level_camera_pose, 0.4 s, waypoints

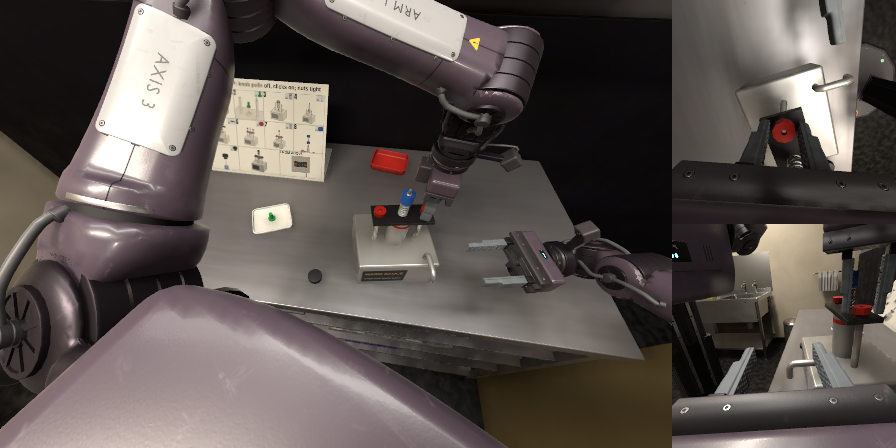R 278 423 213, -100 4 -5, -5 0 100, 64. L 193 392 328, 0 100 0, -34 0 -94, 32. Base. Camera 605, 0 81 59, 100 0 0
R570606303400504495495500600064 L548598332500600500466500406032 B500500500

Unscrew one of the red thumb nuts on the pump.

L548598332500600500404500471032
